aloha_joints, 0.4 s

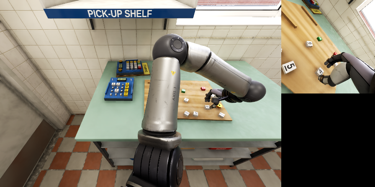R joints 156 46 -135 114 94 -75 -112, -95 -534 46, 0 0 -100, 33 -94 0, 32, tips 12 17 104, 20 61 105, 6 62 106, -8 34 55. Torso joints 587. Base. Head -67 45. Camera 81 -77 463, 28 -65 -70, -92 -39 0
[2.726, 0.796, -2.349, 1.991, 1.634, -1.309, -1.963, 0.39, 0.012, 0.017, 0.104, 0.020, 0.061, 0.105, 0.006, 0.062, 0.106, -0.008, 0.034, 0.055, 0.587, 0.000, 0.000, 0.000, -1.168, 0.778]

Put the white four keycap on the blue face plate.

[2.656, 0.879, -2.298, 2.008, 1.728, -1.351, -2.000, 0.39, 0.013, 0.017, 0.104, 0.020, 0.061, 0.105, 0.006, 0.062, 0.105, -0.008, 0.034, 0.055, 0.588, 0.000, 0.000, 0.000, -1.168, 0.778]
